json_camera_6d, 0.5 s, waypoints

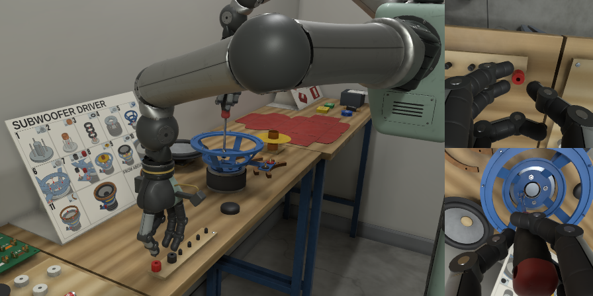R 8 -136 1259, -10 95 30, 26 32 -91, 24, tips 0 -12 146, 23 0 143, 0 30 151, -23 3 139. L -123 189 855, -2 95 31, -48 26 -84, 18, tips 0 18 145, 23 -15 147, 0 -17 146, -23 20 108. Base. Camera 1380, 3 -95 -32
{"right": {"position": [0.008, -0.136, 1.259], "rotation": [0.961, 0.010, 0.276, 0.259, 0.316, -0.913], "gripper": 0.024, "thumb": [0.000, -0.012, 0.146], "index": [0.023, 0.000, 0.143], "middle": [0.000, 0.030, 0.151], "ring": [-0.023, 0.003, 0.139]}, "left": {"position": [-0.123, 0.189, 0.855], "rotation": [0.877, 0.169, -0.449, -0.479, 0.265, -0.837], "gripper": 0.018, "thumb": [0.000, 0.018, 0.145], "index": [0.023, -0.015, 0.147], "middle": [0.000, -0.017, 0.146], "ring": [-0.023, 0.020, 0.108]}, "base": [0.000, 0.000, 0.000]}

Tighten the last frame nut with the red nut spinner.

{"right": {"position": [0.004, -0.135, 1.256], "rotation": [0.170, -0.241, 0.955, 0.984, 0.086, -0.154], "gripper": 0.009, "thumb": [0.000, -0.008, 0.144], "index": [0.023, 0.000, 0.143], "middle": [0.000, 0.025, 0.150], "ring": [-0.023, 0.001, 0.139]}, "left": {"position": [-0.123, 0.189, 0.855], "rotation": [0.877, 0.169, -0.449, -0.479, 0.264, -0.837], "gripper": 0.018, "thumb": [0.000, 0.018, 0.145], "index": [0.023, -0.014, 0.147], "middle": [0.000, -0.018, 0.146], "ring": [-0.023, 0.020, 0.108]}, "base": [0.000, 0.000, 0.000]}
